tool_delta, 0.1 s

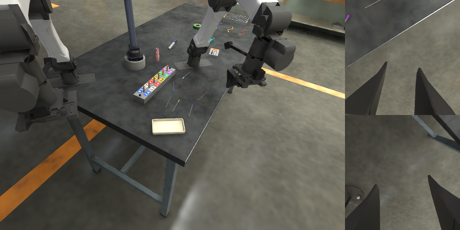R -285 396 356, 5 100 0, 93 -5 37, 75. L 262 404 563, -5 100 -3, 95 6 29, 46. Camera 1317, 6 72 69, 100 -8 0

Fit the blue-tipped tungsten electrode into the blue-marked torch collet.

R500500500 L513476510500504505501
